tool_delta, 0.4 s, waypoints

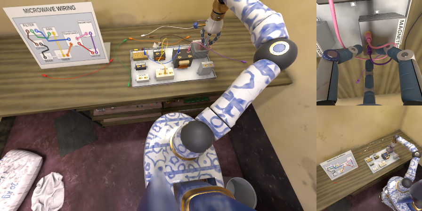R 278 494 616, 5 100 8, 45 -9 89, 29, tips 0 -23 147, 19 11 146, -20 12 147. Base. Head -7 66. Camera 1455, 0 91 41, 100 0 0

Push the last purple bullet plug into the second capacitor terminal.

R500502475500500500499t500500500i500500500m500500500 B500500500
